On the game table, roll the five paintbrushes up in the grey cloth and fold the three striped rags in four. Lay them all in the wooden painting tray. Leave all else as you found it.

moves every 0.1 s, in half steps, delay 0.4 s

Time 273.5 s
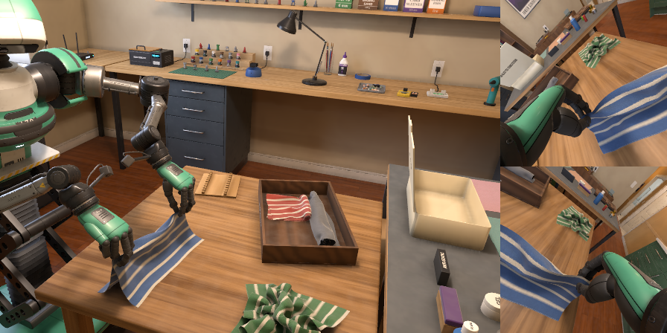C525 R433641425505600498590495458000t516540623i524554625m506553625r490543556l478542551e329622421 L459642481505600498410505543000t516460623i524445625m506446625r490458556l478458551e424583577

hold
R500496500 L500496500
hold
hold
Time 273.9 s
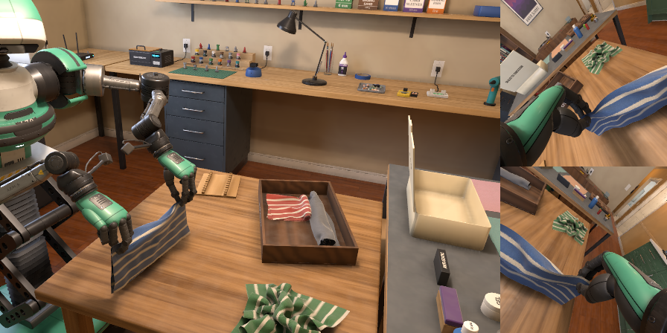C525 R433633425507600497589492456000t516540623i524554625m506553625r490543556l478542551e331620420 L461634481507600496411508545000t516460623i524445625m506446625r490458556l478458551e424580579

hold
hold
hold
hold
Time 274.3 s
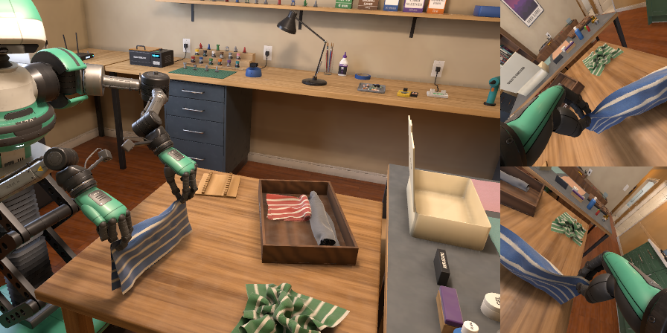C525 R433632425508600496589491455000t516540623i524554625m506553625r490543556l478542551e331619420 L461632481508600496411509545000t516460623i524445625m506446625r490458556l478458551e424580579

hold
hold
hold
hold
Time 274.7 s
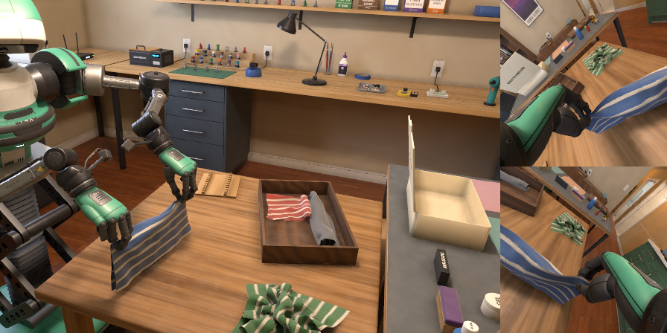C525 R433632425508600496589491455000t516540623i524554625m506553625r490543556l478542551e331619420 L461632481508600496411509545000t516460623i524445625m506446625r490458556l478458551e424580579

hold
hold
hold
hold
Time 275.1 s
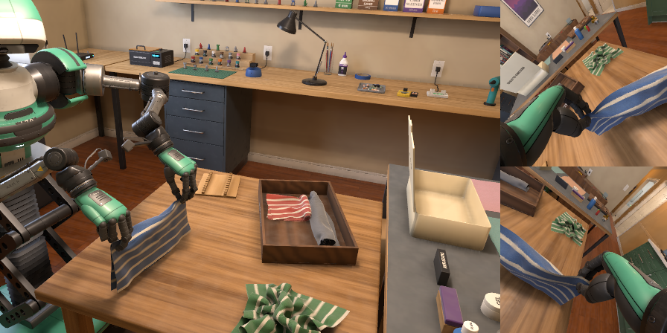C525 R433632425508600496589491455000t516540623i524554625m506553625r490543556l478542551e331619420 L461632481508600496411509545000t516460623i524445625m506446625r490458556l478458551e424580579

hold
hold
hold
hold
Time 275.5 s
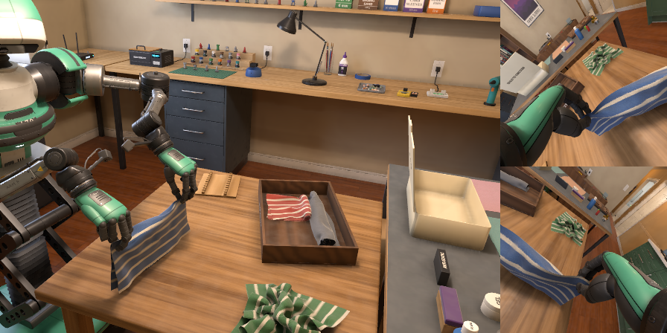C525 R433632425508600496589491455000t516540623i524554625m506553625r490543556l478542551e331619420 L461632481508600496411509545000t516460623i524445625m506446625r490458556l478458551e424580579

hold
hold
hold
hold
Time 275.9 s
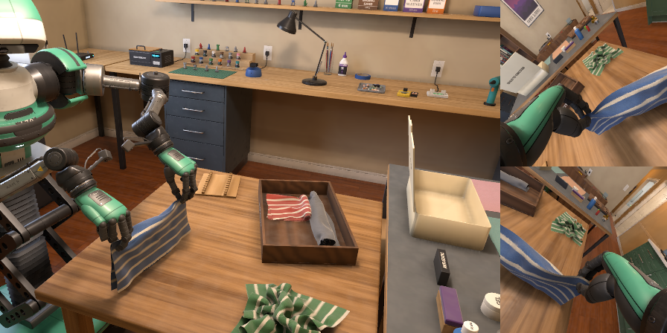C525 R433632425508600496589491455000t516540623i524554625m506553625r490543556l478542551e331619420 L461632481508600496411509545000t516460623i524445625m506446625r490458556l478458551e424580579

R499498504500504500500 L510498495499506498500e501492498
R498498506499510498500 L520498489499512498500
R500498508499516498500 L530496484497518497500
R500500508499518498500 L537498480497524497500
R499498510497520497500 L545498475497528497500
R497498512497524497500 L547496474497528497500
R498498514497528497500 L544496477495526494500
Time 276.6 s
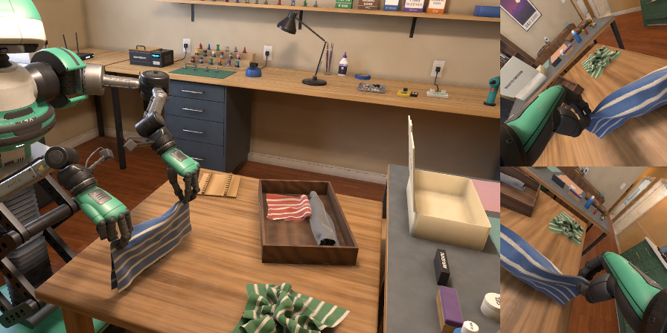C525 R433631426508600496587491452000t516540623i524554625m506553625r490543556l478542551e331620420 L463632480508600495413510549000t516460623i524445625m506446625r490458556l478458551e424579578

R500498515497530497500 L539496480495524494500
R499500518495530496500 L533498478497524497500
R499500518495530496500 L532500476497524497500
R500500521497530497500 L530500475497524497500
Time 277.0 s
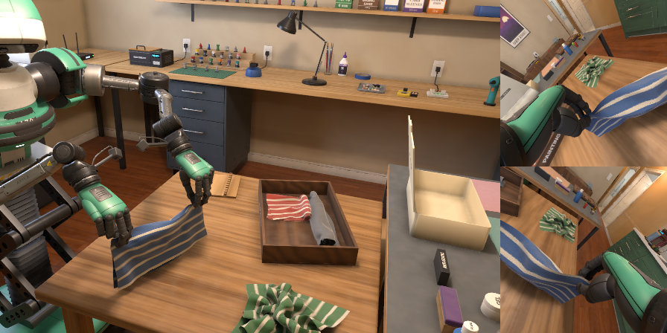C525 R433631427510599493579488440000t516540623i524554625m506553625r490543556l478542551e334621423 L472632475509599492424512564000t516460623i524445625m506446625r490458556l478458551e424579576

R502500521496530499500 L530500475497524497500
R502500523496530499500 L531498474496526499500
R500502523496528499500 L531500472494526498500
R501502519496524499500 L529500473495526496500
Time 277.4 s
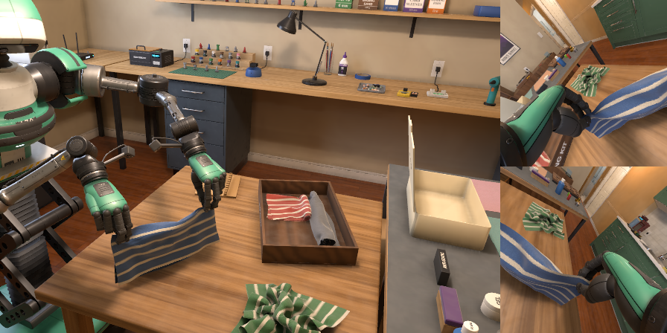C525 R433631431510599487562484423000t516540623i524554625m506553625r490543556l478542551e338623428 L481632469510599488438516577000t516460623i524445625m506446625r490458556l478458551e424580571

R502502515498520499500 L526500474497524495500
R500500515498516499500 L523498478499520498500
R499500512498514499500 L518500482499516498500
R500500508498512499500 L514498487499514498500
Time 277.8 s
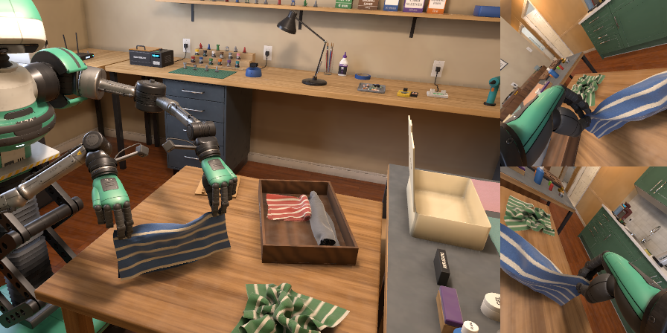C525 R433632436508598483544481412000t516540623i524554625m506553625r490543556l478542551e345623434 L487632464508598483453518586000t516460623i524445625m506446625r490458556l478458551e424583562

R500500506498508499500e510496503 L511500491499510498500
R501500504500504500500
hold
L500498500
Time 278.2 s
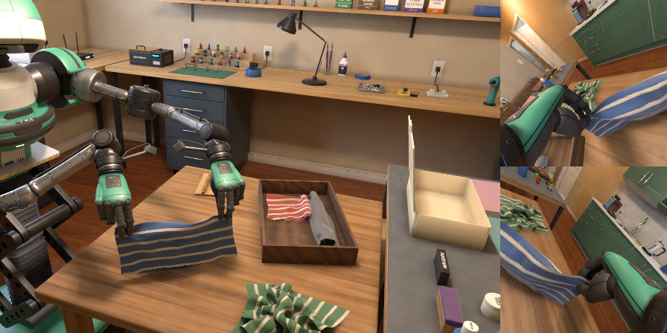C525 R433632438507598481533480408000t516540623i524554625m506553625r490543556l478542551e348623439 L491632459506598481466520592000t516460623i524445625m506446625r490458556l478458551e420585548

hold
hold
hold
hold
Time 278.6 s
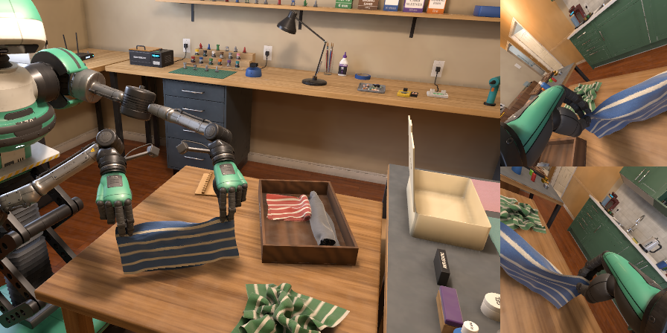C525 R433632439506598480530479407000t516540623i524554625m506553625r490543556l478542551e350622439 L492632458506598480469521593000t516460623i524445625m506446625r490458556l478458551e418584541

hold
hold
hold
hold
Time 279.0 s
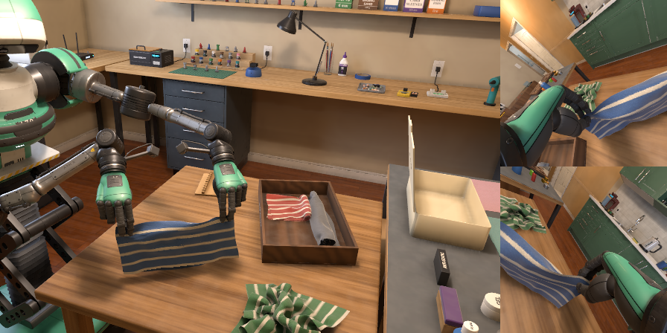C525 R433632439506598480531479407000t516540623i524554625m506553625r490543556l478542551e350622439 L492632458506598480469521593000t516460623i524445625m506446625r490458556l478458551e418584541

R499500502 L499500502
R497506512498500499500 L497506512498502499500
R492512521496500499500 L494514521496502499500
R489518530496500499500e491520524 L491518531494500498500
R490520535494500498500e489526532 L488520534494500498500e515520571
R490522535494500498500e489524530 L487522536494500498500
R489524532494500498500e489520524 L488524534494500500500
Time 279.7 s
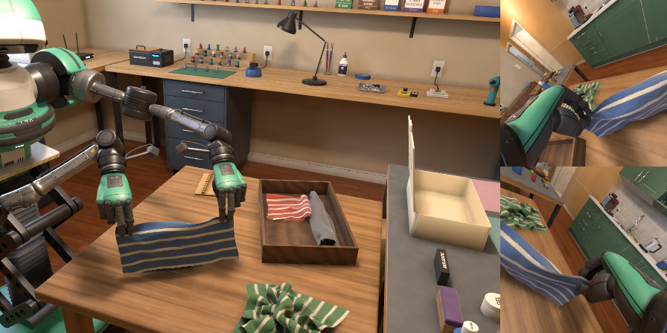C525 R433633439506598480530479407000t516540623i524554625m506553625r490543556l478542551e350622440 L492633459506598480470521593000t516460623i524445625m506446625r490458556l478458551e419584543

R489524532494500498500 L489524530494500498500
R489524532494500498500 L489526530494500498500
R489526530492500498500 L491526531492500498500
R489528530492500498500 L491526531492500500500
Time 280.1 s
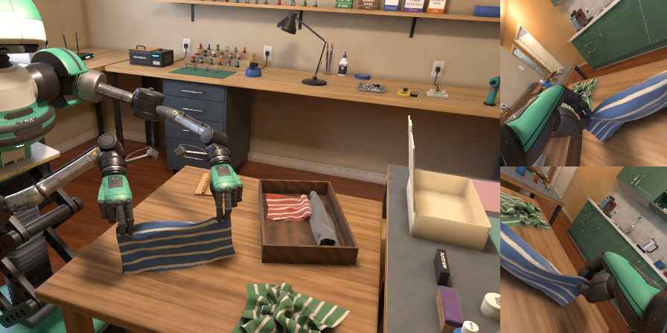C525 R430638447508597476530475408000t516540623i524554625m506553625r490543556l478542551e348627445 L490638466508597476470526592000t516460623i524445625m506446625r490458556l478458551e422589558

R491528531495500496500 L489528530494500500500
R491528531494500498500 L490528528494500498500
R490528528494500498500 L490528528492500498500
R490526528494500498500 L491528531492500498500
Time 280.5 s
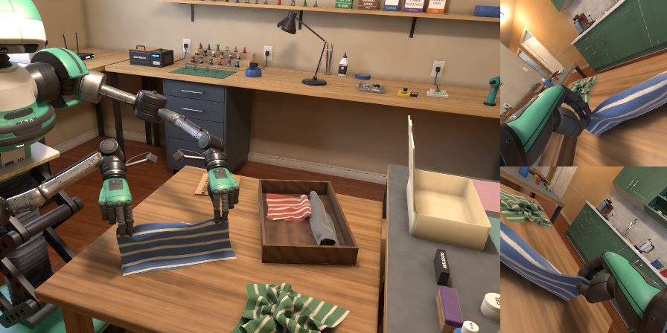C525 R428643453509595471530470410000t516540623i524554625m506553625r490543556l478542551e346630449 L488643472510595471470530591000t516460623i524445625m506446625r490458556l478458551e422594568

R489528530494500498500 L491528531492500498500
R491526531492500498500 L490526528494500498500
R489526530492500498500 L490526528494502498500
R489526530492500498500 L491526531492502498500
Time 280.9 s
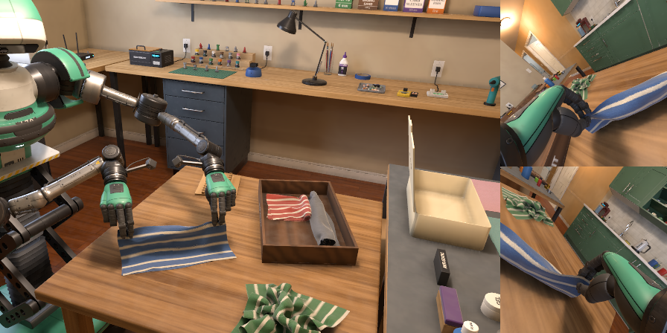C525 R426649459511594467529465411000t516540623i524554625m506553625r490543556l478542551e344632452 L486649478511594467470535589000t516460623i524445625m506446625r490458556l478458551e420599576

R489526532492500498500 L490528533492500498500
R490524535493500496500 L489526532492500498500
R489522532493500496500e490510528 L489524532492500498500
R489522532494500498500e489510532 L490522533490500497500
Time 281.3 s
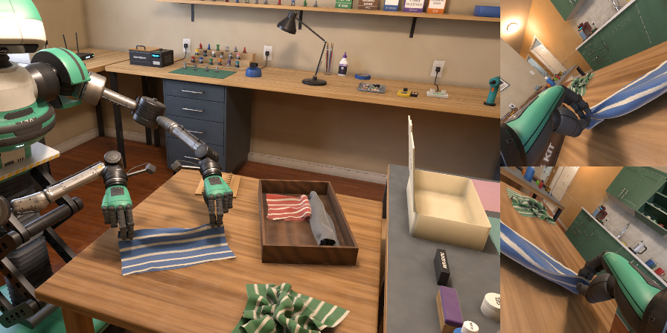C525 R425654464512592463529461413000t516540623i524554625m506553625r490543556l478542551e343634456 L484654484512592463471539587000t516460623i524445625m506446625r490458556l478458551e417604582

R490520533494500498500e494508529 L489520530492500498500
R492520529492500498500e495504524 L490520528492500498500
R491516522494500498500e496504520 L493516523494500498500
R493510517496500499500e496502515 L495512517496500499500
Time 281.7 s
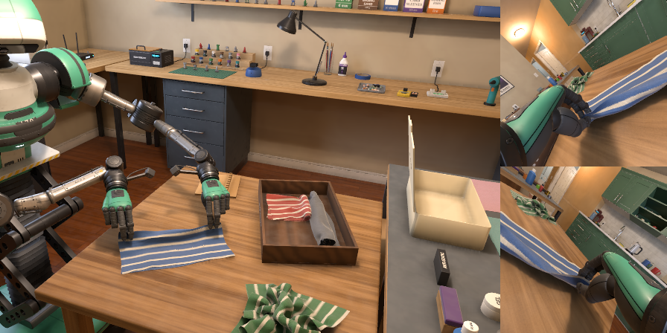C525 R422660472514589457528455415000t516540623i524554625m506553625r490543556l478542551e341635461 L482660491514589457472545585000t516460623i524445625m506446625r490458556l478458551e412609588

R495506509 L497506510
hold
hold
hold
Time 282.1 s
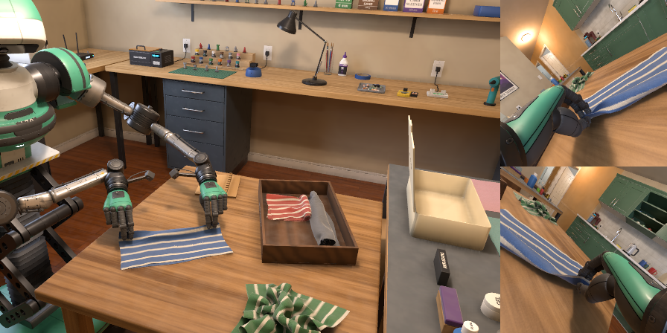C525 R421663477515587453527451417000t516540623i524554625m506553625r490543556l478542551e340636466 L480664496515587453473549583000t516460623i524445625m506446625r490458556l478458551e408613592

hold
hold
R501498498
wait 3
Rt501510497i498494498m500496498r500499501l500500501 Lt500491496i498505498m500504497
Rt500499499i499503499m500505499r500497503 L498500499t499501499i499497500m500496499r500500502l501502502
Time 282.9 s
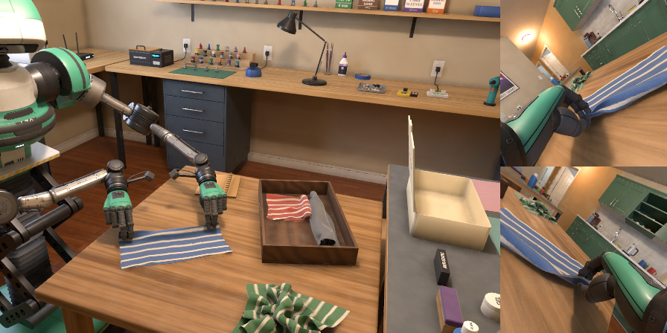C525 R420664478515587453527450418000t516540623i524554625m506553625r490543556l478542551e340637467 L480664497516587453473550582000t516460623i524445625m506446625r490458556l478458551e407614593

Rt499487501i500513500m500514500r500497508l500499504 Lt499513501i500487500m500486500r501502507l501502506
Rt499483501i500515500m500517500r500499505l501498505 Lt499517502i500485501m500484501r500502505l501502507
Rt499485501i500513500m500513501r500500504 Li500487501r500501503
Ri500506501r500500502 Lr500500502l500501503
Ri500502500r500499503l500500502 L500500500r500500502
Rt500496501r500500502 Lt500505500r500500502
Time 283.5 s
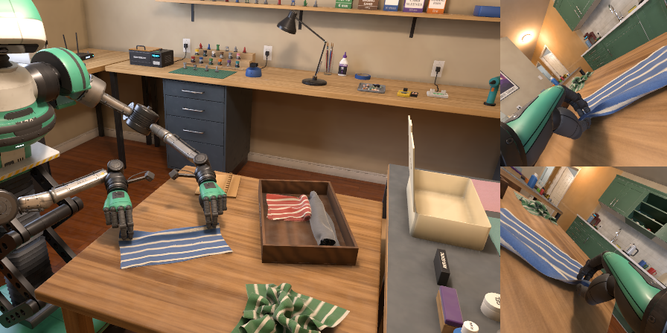C525 R420664478515587453527450418006t516537623i524558625m506558624r490540559l478541552e340637467 L480665497516587453473550582007t516463623i523441625m506441624r490458559l479460553e407614593

Rt500496501r500500502l500500502 Lr500500502
Lt500505501i500501500r500500502
Rt500495501 Lt500505501r500500502
Lt500505501
Rt500494501l501499501 Lt500505501
Lt500506501
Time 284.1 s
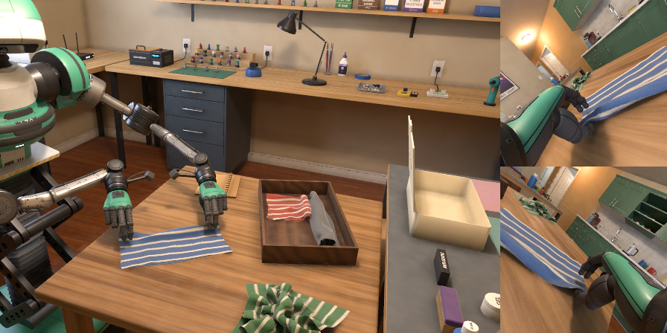C525 R420664478515587453527450418031t515525624i524571625m506571625r490540565l478540558e340637467 L480664497516587453473550582032t515475624i523429626m506429625r490460565l478461559e407614593

hold
Rt500493501
L499500502t500506501
R500500500 Lt500507501
Rt500493501
Rt500493501 L500502500
hold
Rt500493501
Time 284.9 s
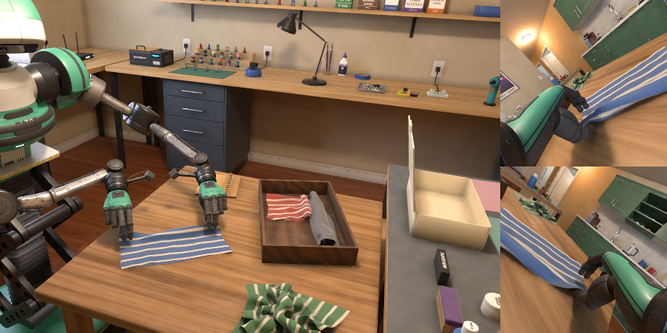C525 R420664477515587453527450417032t515524624i524571625m506571625r490540566l479539560e340637467 L480664497516587453473550582032t515477624i523429626m506429625r490460566l478461559e407614593

hold
R496502501t500492500i500501500m500501500 L501502502t499506500i500499500m500499500
R488500499502498501500 L502502507502500501500
R478498496506496502500t500492500e474512488 L505500512504500501500t499506500
R471496492508496502500e467516484 L508496515506500502500t499506500
R471488485509492505500t499496500e461516482 L509488513508498502500e515472513
R477474479513488506500t498499500e459516482 L505474510512494503500e520458518
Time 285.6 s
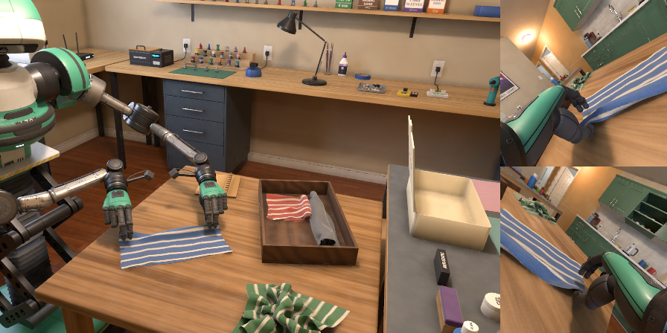C525 R420663477515587453527450417034t516522625i524571625m506571625r490540566l479539560e340637467 L480664497516587453473550582034t515478625i523429626m506429625r490460566l478461559e407614593

R487460473515484506500t499504500e467510478 L503462505513488506500t500499500
R497452468515482506500t500506500 L498456501515484506500t500496500
R506454466512480508500 L492456500515480506500t500495500
R510460465510478507500 L485462502514474508500
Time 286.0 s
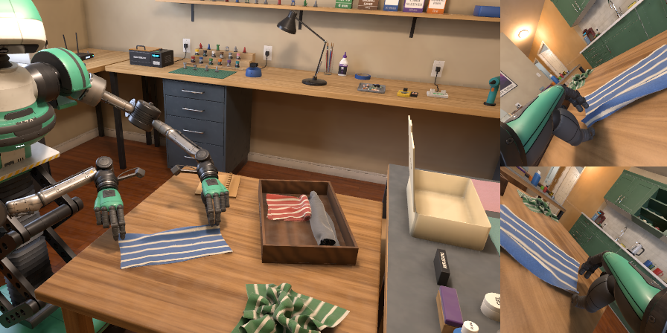C525 R414662475515590459532456416042t516515624i524572625m506572625r490540566l479539560e334640464 L481662500515589457471545584040t515483624i523429626m506428625r490460566l478461559e409611595

R510470465508476507500 L479472502512472510500e507458519
R510476467507476504500 L474478503510470509500e497486516
R511482468507478504500 L475482501508470509500
R512486466507476506500 L480486503507472506500
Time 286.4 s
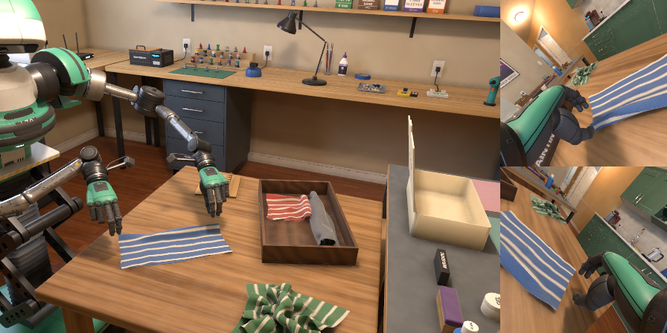C525 R414653469515594471546467417037t515520625i524572625m506572625r490540566l479539560e329641458 L480654501515594468459535584037t515480624i523429626m506428625r490460566l478461559e413598600

R514488465507472506500 L485490500505478504500
R516488461507470506500 L487494500505484504500
R514486460507472506500 L485494500505486504500
R513488462505474506500 L481494501505480506500
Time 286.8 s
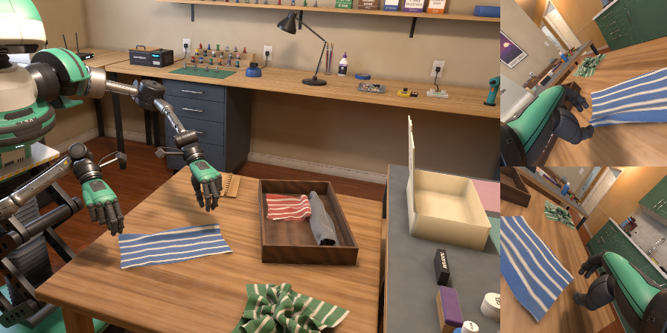C525 R417648463516597479561474425036t515521624i524572625m506572625r490540566l479539560e327640450 L475649502515596478440527576036t515479624i523429626m506428625r490460566l478461559e413593603

R513490468505476504500 L478494498505476506500
R514492473505478504500 L476494497507472506500
R516492475503482503500 L476494495508470509500
R517494476503484503500e503484474 L475496493506468508500
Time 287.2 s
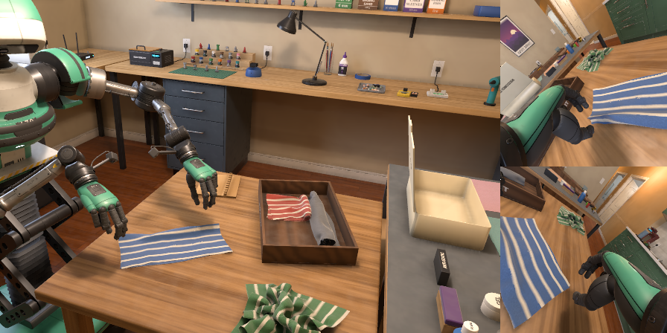C525 R420645455514598487576481438036t515521624i524572625m506572625r490540566l479539560e324638442 L472648502515597483430523568036t515479624i523429626m506428625r490460566l478461559e413594603

R519496478503484503500 L476498489505468506500
R519498478501484502500 L477500487505468506500
R523498480501486502500 L478502483504468507500
R526498481501486502500 L480504482504468507500
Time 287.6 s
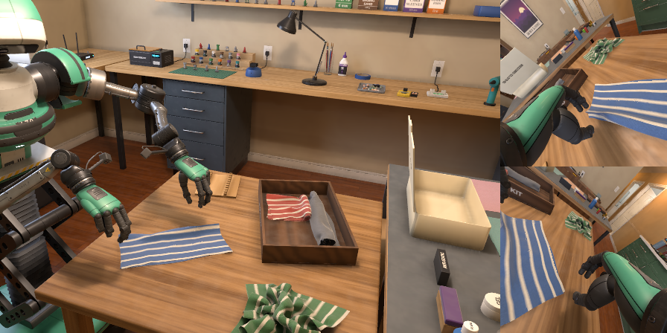C525 R423644450513599491585484450036t515521624i524572625m506572625r490540566l479539560e323635436 L467647502513599490417516553036t515479624i523429626m506428625r490460566l478461559e413596601

R536500477501484502500 L486506483503474505500
R548502472501480504500 L491504489501484502500
R559502469501476504500 L493502494501492502500
R562502466501474504500 L495502494501494502500
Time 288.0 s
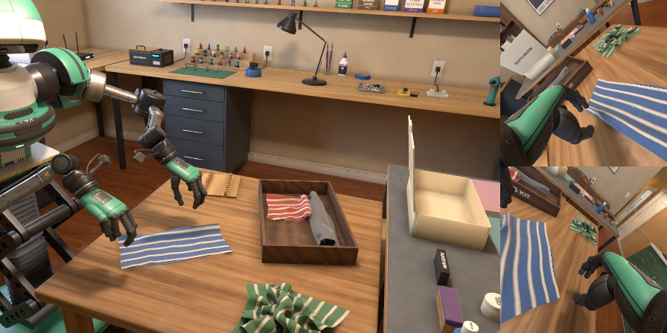C525 R427643445511599494591487459036t515521624i524572625m506572625r490540566l479539560e325632432 L462647499510599495406511532036t515479624i523429626m506428625r490460566l478461559e415600594

R562502466501474502500 L497502495502492501500
R562502466501474502500 L495502494500492500500
R562502466501476504500 L495500494499494502500
R562502466501476504500 L495500494499494502500e503496488
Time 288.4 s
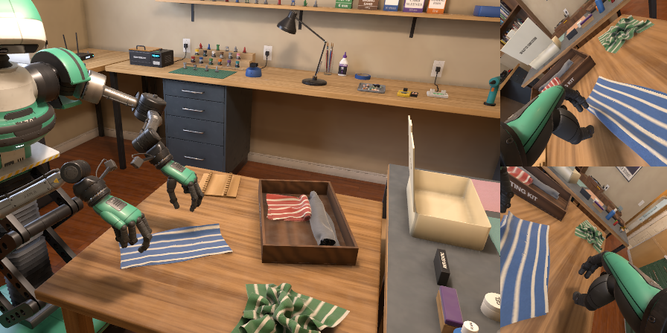C525 R438644440508600497596491474036t515521624i524572625m506572625r490540566l479539560e331628430 L460648497508600497403508521036t515479624i523429626m506428625r490460566l478461559e416602588

R560504467499476504500 L495502494501492502500
R555504470499478502500 L492504491501488502500
R544502477499482502500 L489506486501482502500
R532502484499486502500 L486506483501478502500
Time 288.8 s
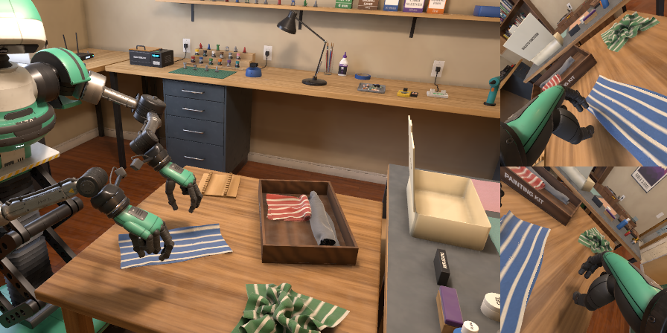C525 R449645433506600499599494490036t515521624i524572625m506572625r490540566l479539560e342621429 L460649496507600497402507517036t515479624i523429626m506428625r490460566l478461559e416603586

R523502492499488502500 L484508483501476504500
R520504495500490500500e522474504 L484510483501476504500e502504459
R518504497500490500500e520476504 L488510484501476504500e503498461
R515506500500490500500e519478508 L488510484501480502500e502500465
